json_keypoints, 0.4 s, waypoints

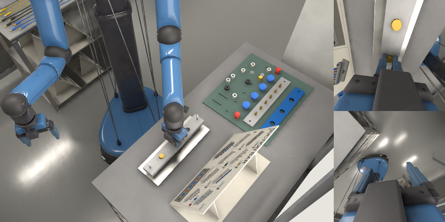R 444 -378 233, 0 0 -100, 0 -100 0, 94. L 525 107 80, 0 0 -100, -85 -53 0, 19. Base. Camera 1078 -38 1207, -53 12 -84, 27 96 -4
{"right": {"points": [444.3, -377.8, 353.2, 444.5, -320.6, 233.3, 444.5, -434.6, 233.2]}, "left": {"points": [525.1, 107.3, 199.6, 508.6, 97.2, 79.7, 541.4, 117.6, 79.6]}, "base": [0.0, 0.0, 0.000]}

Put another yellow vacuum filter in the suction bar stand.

{"right": {"points": [445.0, -377.6, 352.8, 445.2, -320.4, 232.9, 445.2, -434.4, 232.8]}, "left": {"points": [525.1, 107.3, 199.9, 503.3, 93.5, 79.9, 546.7, 121.3, 79.9]}}
